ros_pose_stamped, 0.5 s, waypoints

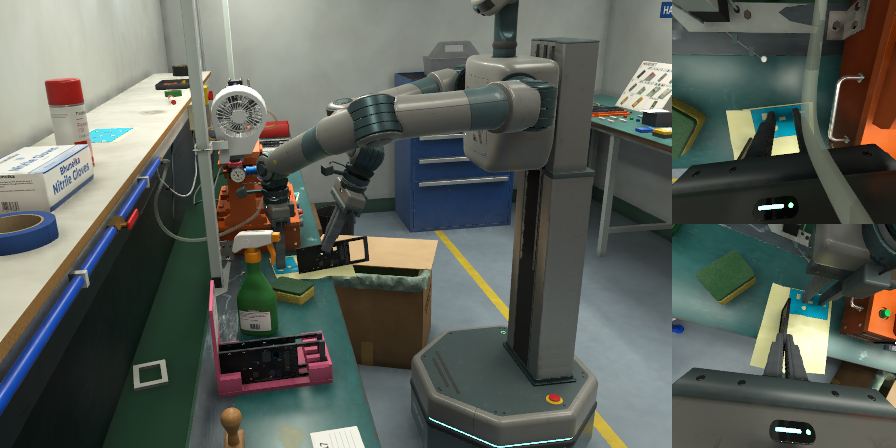R 579 208 68, 41 -6 -91, 11 -99 12, 5. L 700 152 13, 1 -1 -100, 15 -99 1, 32. Base. Camera 710 1640 632, -10 -94 -33, -99 12 -3
right_pose: {position: {x: 0.5785, y: 0.2078, z: 0.0682}, orientation: {x: 0.975, y: 0.068, z: 0.205, w: 0.046}}
right_gripper: {position: 0.0051}
left_pose: {position: {x: 0.7004, y: 0.1522, z: 0.0132}, orientation: {x: 0.997, y: 0.077, z: 0.005, w: 0.004}}
left_gripper: {position: 0.0320}
base: {forward: 0.0000, left: 0.0000, turn_left: 0.000}

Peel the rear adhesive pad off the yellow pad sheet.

right_pose: {position: {x: 0.5818, y: 0.1963, z: 0.0690}, orientation: {x: 0.973, y: 0.075, z: 0.204, w: 0.075}}
right_gripper: {position: 0.0000}
left_pose: {position: {x: 0.6998, y: 0.1509, z: 0.0043}, orientation: {x: 0.997, y: 0.072, z: -0.002, w: 0.001}}
left_gripper: {position: 0.0290}
base: {forward: 0.0004, left: 0.0000, turn_left: 0.000}
